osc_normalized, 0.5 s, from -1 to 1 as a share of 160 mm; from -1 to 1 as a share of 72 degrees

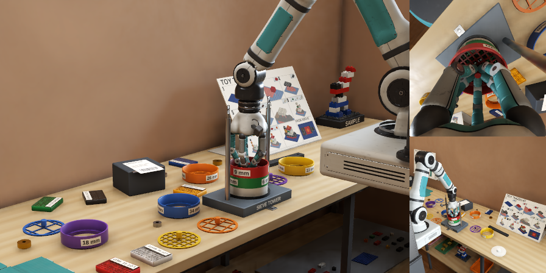R 475 80 110, 0 0 -100, 100 -1 0, 9, tips 0 -14 146, 13 -4 147, 7 10 146, -7 9 147, -12 -4 147. Base. Camera -638 1494 646, 65 -72 -25, -74 -67 0

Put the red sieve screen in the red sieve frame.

[-0.001, 0.000, 0.195, 0.000, 0.000, 0.000, 0.80, 0.000, -0.050, 0.009, 0.050, -0.014, 0.016, 0.031, 0.035, 0.009, -0.031, 0.047, 0.015, -0.055, -0.015, 0.016, 0.000, 0.000, 0.000]
